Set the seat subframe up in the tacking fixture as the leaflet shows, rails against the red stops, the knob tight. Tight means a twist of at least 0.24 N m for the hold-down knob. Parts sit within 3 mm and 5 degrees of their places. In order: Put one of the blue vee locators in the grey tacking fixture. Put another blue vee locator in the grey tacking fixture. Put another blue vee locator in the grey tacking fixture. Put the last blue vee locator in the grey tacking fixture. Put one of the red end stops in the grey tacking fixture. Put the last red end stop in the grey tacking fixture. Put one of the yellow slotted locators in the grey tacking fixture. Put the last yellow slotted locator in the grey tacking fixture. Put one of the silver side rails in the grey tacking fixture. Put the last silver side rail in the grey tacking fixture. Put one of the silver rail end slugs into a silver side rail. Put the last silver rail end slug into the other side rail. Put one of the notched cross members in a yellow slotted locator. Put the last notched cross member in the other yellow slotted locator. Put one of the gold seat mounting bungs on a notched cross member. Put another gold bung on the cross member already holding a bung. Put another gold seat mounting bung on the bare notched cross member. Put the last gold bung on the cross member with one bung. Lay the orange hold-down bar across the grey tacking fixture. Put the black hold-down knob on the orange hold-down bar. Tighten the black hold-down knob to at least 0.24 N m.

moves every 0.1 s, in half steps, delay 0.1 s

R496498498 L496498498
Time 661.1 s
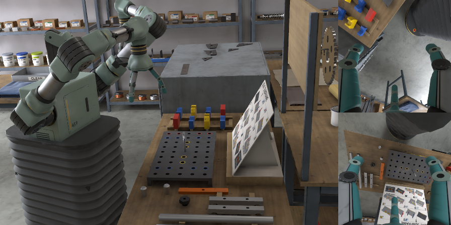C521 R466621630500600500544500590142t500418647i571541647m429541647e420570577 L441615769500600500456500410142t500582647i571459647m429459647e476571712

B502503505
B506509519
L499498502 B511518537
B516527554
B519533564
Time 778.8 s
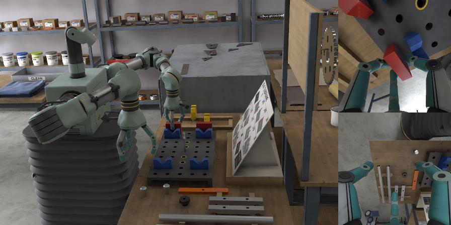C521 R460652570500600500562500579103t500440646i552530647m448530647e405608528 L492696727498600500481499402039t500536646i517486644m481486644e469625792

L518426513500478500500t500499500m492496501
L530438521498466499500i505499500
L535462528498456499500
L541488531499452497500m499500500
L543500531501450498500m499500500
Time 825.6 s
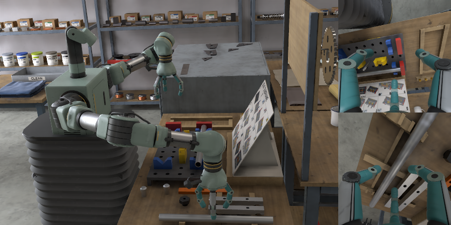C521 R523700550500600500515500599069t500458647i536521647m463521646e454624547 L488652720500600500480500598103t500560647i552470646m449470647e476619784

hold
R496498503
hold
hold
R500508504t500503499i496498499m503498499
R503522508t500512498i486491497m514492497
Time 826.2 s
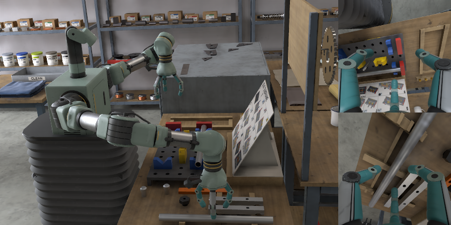C521 R523700551500600500515500599069t500458647i536521647m463521646e454624547 L488652720500600500480500598103t500560647i552470646m449470647e476619784

R502538510t500504499i495497499m505497499
R501546507t500512498i486491496m515492497
R499542502t500496501i506504501m494503502
R497532496i507504502m493504502
R497518496
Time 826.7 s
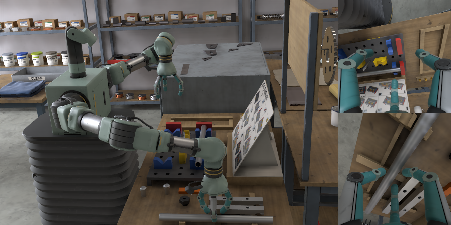C521 R524708552500600500515500599043t500468645i525514644m475514644e456628548 L488652720500600500480500598103t500560647i552470646m449470647e476619784

hold
hold
R497496501500498500500
hold
hold
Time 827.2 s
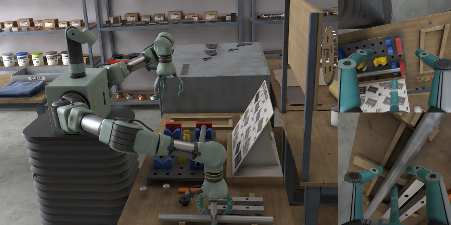C521 R524710551500600500515500599061t500462646i533519647m466519646e456630548 L488652720500600500480500598103t500560647i552470646m449470647e476619784

hold
Rt500513502i491495500m509495500
R497498501t500514501
Rt500518498i493496500
Rt500521495
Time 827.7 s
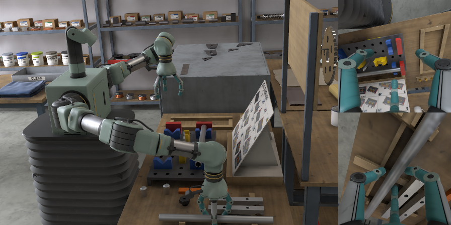C521 R524710551500600500514500599046t500471648i528516647m472516647e456630548 L488652720500600500480500598103t500560647i552470646m449470647e476619784

Rt500520494
Rt500519494i498498500m502498500
Rt500520493i498495499m502495500
Rt500520492i497492498m503492499
Ri497488497m503488498
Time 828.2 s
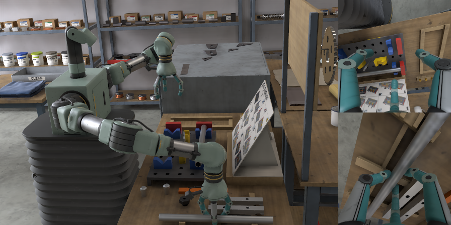C521 R523710550500600500514500599037t500482648i525518647m475518647e456630548 L488652720500600500480500598103t500560647i552470646m449470647e476619784

Ri497485496m504485497
Ri496483496m504483496
hold
hold
hold
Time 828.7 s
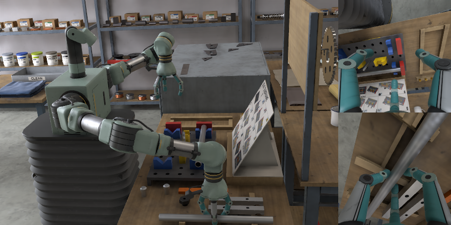C521 R523710551500600500514500599036t500480649i525515647m475515647e456630548 L488652720500600500480500598103t500560647i552470646m449470647e476619784

R498484504
R499468506
R494438517501496498500
R489412532501490498500
R478400560500478500500
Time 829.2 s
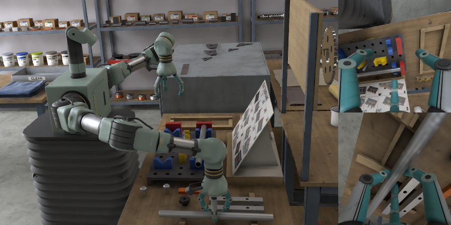C521 R524706552500600500513500599036t500480649i525515647m475515647e455628548 L488652720500600500480500598103t500560647i552470646m449470647e476619784

R468396589500468500500
R463404611500460500500
R458408620500456500500
R457416623500454500500
R456420625500454500500
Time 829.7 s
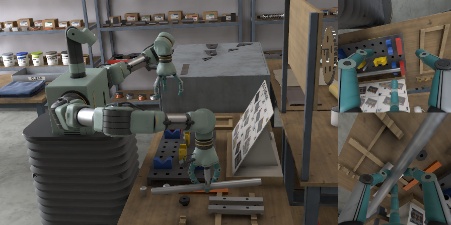C521 R518689568500600500493500600036t500480649i525515647m475515647e452616547 L488652720500600500480500598103t500560647i552470646m449470647e476619784

R456426630500454500500e516446532
R453432631500454500500e521446539
R454438633500452500500
R453446635502450501500
R451454639502448501500
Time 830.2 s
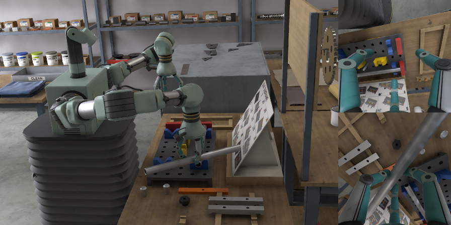C521 R509674597501600500458501591036t500480649i525515647m475515647e454605552 L488652720500600500480500598103t500560647i552470646m449470647e476619784

R451460639502448501500
R451470640500448500500
R451476640500448500500
R451486640500448500500
R451492640500450500500
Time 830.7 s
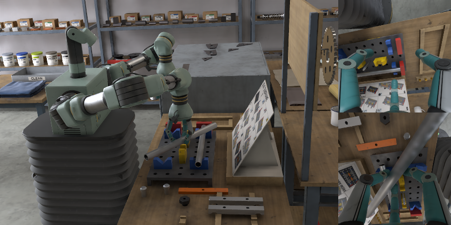C521 R501668622500600500431500572036t500480649i525515647m475515647e462598564 L488652720500600500480500598103t500560647i552470646m449470647e476619784

R451502640502450501500
R449508640502448501500
R449516640502448501500
R450522638500448500500
R454538629500452500500
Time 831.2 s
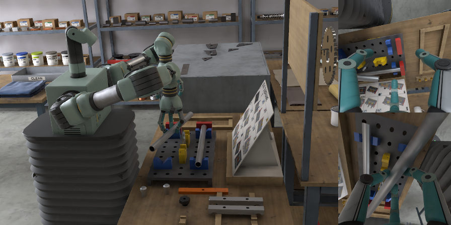C521 R490670654500600500408500540036t500480649i525515647m475515647e473597584 L488652720500600500480500598103t500560647i552470646m449470647e476619784

R458554615500458500500
R468566585503468499500
R479572554503480499500
R488560525503490499500
R493542510i500499500m501499499
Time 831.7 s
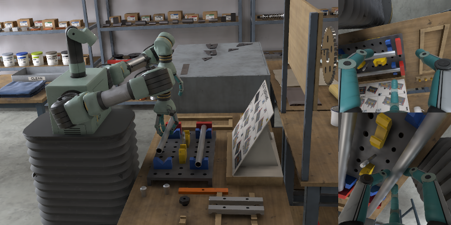C521 R484681673500600500401500517036t500480649i525515647m475515647e480604605 L488652720500600500480500598103t500560647i552470646m449470647e476619784

R495522502i499498499
Ri499496499m502497498
Ri498489498m502489497
Ri497483496m503483495
Ri494481495m506481495
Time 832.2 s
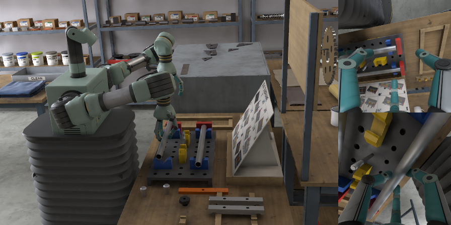C521 R484687674500600500401500515037t500486647i526520647m475521647e482608607 L488652720500600500480500598103t500560647i552470646m449470647e476619784

hold
hold
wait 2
R497494496
hold
R498494495
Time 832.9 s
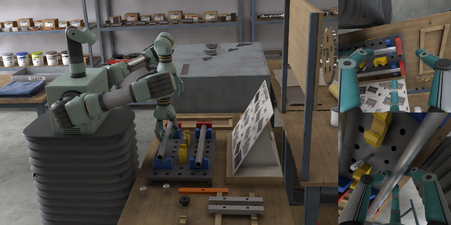C521 R484687674500600500401500515036t500482649i525517647m476517646e482608606 L488652720500600500480500598103t500560647i552470646m449470647e476619784

hold
hold
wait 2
R499498497
R500502496500498500500
R500508496
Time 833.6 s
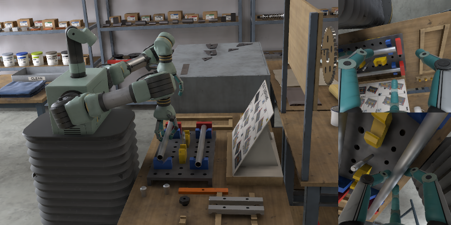C521 R484687674500600500401500515036t500482649i525517647m476517646e482608606 L488652720500600500480500598103t500560647i552470646m449470647e476619784

R500510496
R499510497
R499508497
R498508499
R498508499
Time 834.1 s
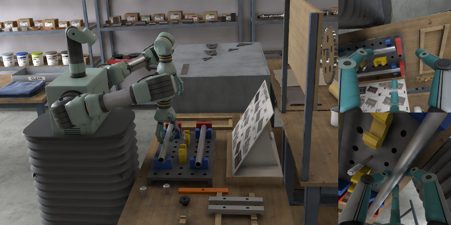C521 R484690673500600500401500514036t500482649i525516647m476517646e482610606 L488652720500600500480500598103t500560647i552470646m449470647e476619784

R498510499
R498510499
R498510499
R497508501
R497508501
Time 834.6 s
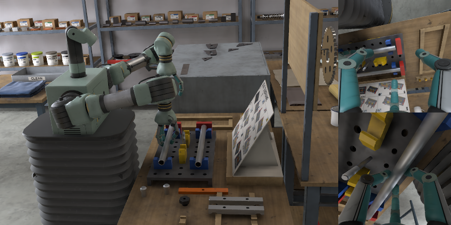C521 R484693673500600500401500514036t500482649i525516647m476517646e483612606 L488652720500600500480500598103t500560647i552470646m449470647e476619784

R497508501
R497508501
R497508501
R497506501
R497504501
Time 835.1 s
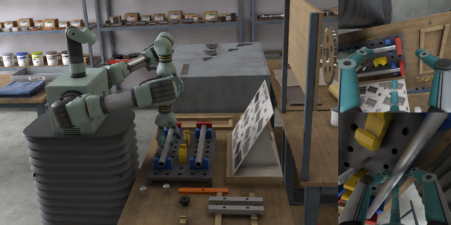C521 R484696674500600500401500514036t500482649i525516647m476517646e483614607 L488652720500600500480500598103t500560647i552470646m449470647e476619784

Ri499496500m499495501
Ri499494500m499493502
Ri498491500m499490502
Ri498486498m500486499
Ri497483496m502483496
